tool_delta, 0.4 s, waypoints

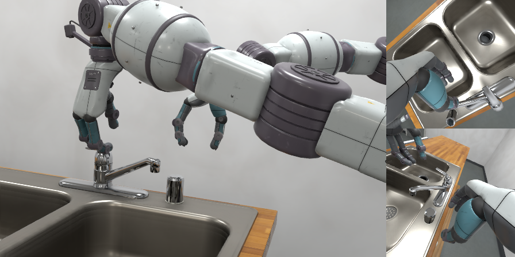R 27 213 1089, -7 98 -20, -96 0 29, 63, tips 21 16 153, 30 100 154, 5 100 154. L -180 179 940, 21 77 61, 25 -64 72, 42, tips 21 -27 153, 30 -89 154, 6 -89 154. Camera 362, 1 17 99, 100 -6 0

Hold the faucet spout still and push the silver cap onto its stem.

done
